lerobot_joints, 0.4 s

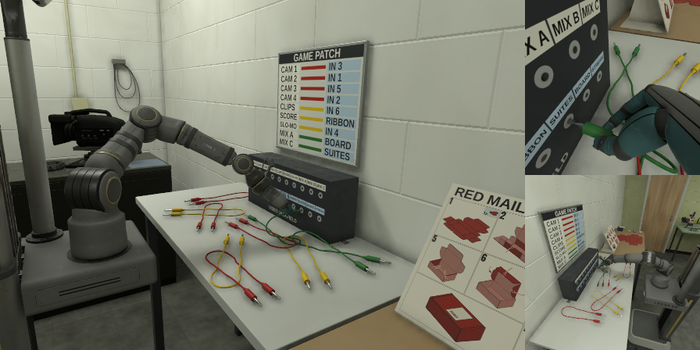R joints -50 55 -63 99 38 22 90, 615 -38 73, 64 19 -74, 1 -97 -24, 4, tips 14 27 105, 13 49 106, 5 38 53. Torso joints 534. Base. Camera -19 -925 459, 50 83 -24, 86 -51 1
{"j1.pos": -50.5, "j2.pos": 54.7, "j3.pos": -63.0, "j4.pos": 98.7, "j5.pos": 38.4, "j6.pos": 21.8, "j7.pos": 89.5, "grip.pos": 5, "thumb_x.pos": 14.0, "thumb_y.pos": 27.1, "thumb_z.pos": 104.6, "index_x.pos": 13.1, "index_y.pos": 49.3, "index_z.pos": 105.8, "middle_x.pos": 5.3, "middle_y.pos": 37.8, "middle_z.pos": 52.7, "t1.pos": 534.4, "forward.pos": 0.0, "left.pos": 0.0, "turn_left.pos": 0.0}

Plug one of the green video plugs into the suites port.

{"j1.pos": -49.6, "j2.pos": 55.8, "j3.pos": -62.8, "j4.pos": 96.7, "j5.pos": 38.5, "j6.pos": 22.7, "j7.pos": 90.1, "grip.pos": 0, "thumb_x.pos": 15.0, "thumb_y.pos": 51.7, "thumb_z.pos": 94.1, "index_x.pos": 18.1, "index_y.pos": 23.7, "index_z.pos": 93.3, "middle_x.pos": 5.3, "middle_y.pos": 37.8, "middle_z.pos": 53.7, "t1.pos": 534.3, "forward.pos": 0.1, "left.pos": 0.1, "turn_left.pos": 0.0}
